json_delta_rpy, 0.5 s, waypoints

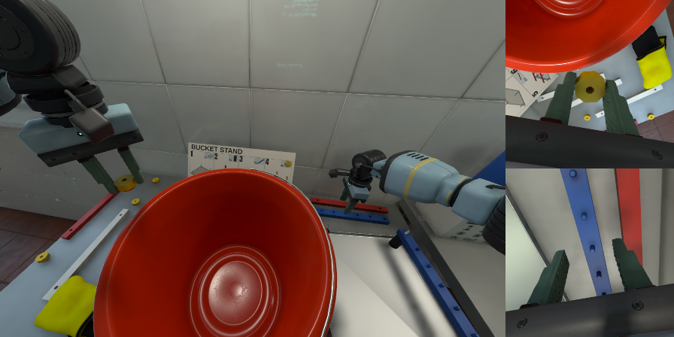R 600 -367 81, -1 0 -100, 99 -16 -1, 50. L 395 229 406, 0 0 -100, -60 80 0, 31. Base. Head 0 40. Camera 178 0 616, 77 0 -64, 0 -100 0

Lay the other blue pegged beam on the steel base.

{"right": {"position": {"x": -0.4, "y": 4.3, "z": -70.5}, "rotation": {"roll": 0.0, "pitch": -0.3, "yaw": 0.1}}, "left": {"position": {"x": -0.3, "y": 0.1, "z": 0.2}, "grip": 0.19}}
